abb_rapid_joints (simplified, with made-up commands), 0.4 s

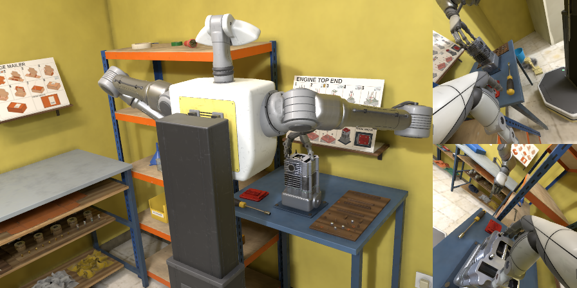R joints 61 52 -71 133 68 -54 7, 466 -28 229, 2 -2 -100, 7 100 -2, 96, tips 9 -6 134, 24 106 136, 7 107 135, -12 111 132. L joints 15 101 -65 141 81 -16 -36, 311 359 117, 0 0 -100, -30 95 0, 74, tips 9 10 133, 16 -112 134, 6 -47 81, -11 -43 72. Torso joints 878. Base. Camera -934 -777 817, 73 61 -31, 62 -78 -8
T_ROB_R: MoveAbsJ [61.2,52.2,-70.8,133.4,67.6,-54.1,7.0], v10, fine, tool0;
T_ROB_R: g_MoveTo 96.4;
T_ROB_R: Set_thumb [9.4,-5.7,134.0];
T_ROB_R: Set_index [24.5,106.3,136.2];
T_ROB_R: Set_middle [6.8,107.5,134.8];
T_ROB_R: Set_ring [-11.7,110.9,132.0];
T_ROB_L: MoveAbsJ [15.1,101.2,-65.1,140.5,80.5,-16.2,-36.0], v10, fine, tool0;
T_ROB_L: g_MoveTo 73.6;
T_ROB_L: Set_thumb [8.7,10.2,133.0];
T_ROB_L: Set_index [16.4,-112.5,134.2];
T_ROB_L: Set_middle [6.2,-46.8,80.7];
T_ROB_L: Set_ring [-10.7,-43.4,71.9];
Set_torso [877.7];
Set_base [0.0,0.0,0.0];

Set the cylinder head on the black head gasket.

T_ROB_R: MoveAbsJ [61.0,52.4,-70.9,132.6,68.9,-53.2,5.1], v20, fine, tool0;
T_ROB_R: g_MoveTo 12.8;
T_ROB_R: Set_thumb [15.5,48.5,126.9];
T_ROB_R: Set_index [23.7,65.8,131.9];
T_ROB_R: Set_middle [6.6,74.3,132.6];
T_ROB_R: Set_ring [-11.7,107.4,132.4];
T_ROB_L: MoveAbsJ [15.5,101.0,-65.0,140.3,81.4,-16.6,-36.5], v10, fine, tool0;
T_ROB_L: g_MoveTo 73.9;
T_ROB_L: Set_thumb [8.8,10.4,133.3];
T_ROB_L: Set_index [16.6,-112.6,134.2];
T_ROB_L: Set_ring [-10.7,-43.4,71.8];
Set_base [0.1,0.1,0.0];
